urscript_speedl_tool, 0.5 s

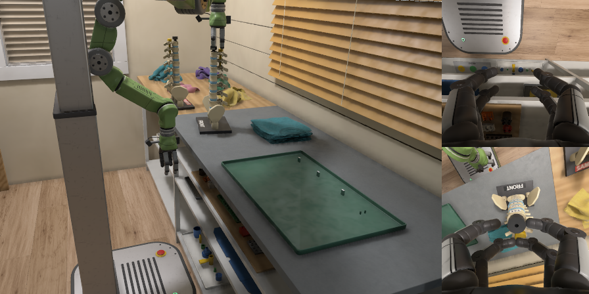R -10 225 1594, 0 100 -1, -2 1 100, 36, tips 18 -29 131, 18 23 131, -18 7 131, -18 -6 132. L -208 686 1405, 0 100 0, -35 0 94, 59, tips 18 38 146, 18 -38 147, -18 -38 147, -18 38 147. Base. Camera 1320, 1 39 92, 100 -2 0

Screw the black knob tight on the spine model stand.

speedl(in_tool([0.000, 0.003, 0.001, 0.00, 0.00, 0.00]), a=5) # right
rq_move(243) # right
set_thumb([0.000, 0.035, -0.013]) # right
set_index([0.000, -0.057, -0.038]) # right
set_middle([0.000, -0.048, -0.046]) # right
set_ring([0.000, 0.050, -0.046]) # right
speedl(in_tool([0.000, 0.001, 0.000, 0.00, 0.00, 0.00]), a=5) # left
rq_move(135) # left
set_thumb([0.000, 0.000, 0.000]) # left
set_index([0.000, 0.000, 0.000]) # left
set_middle([0.000, 0.000, 0.000]) # left
set_ring([0.000, 0.000, 0.000]) # left
set_base([0.000, 0.000, 0.000])
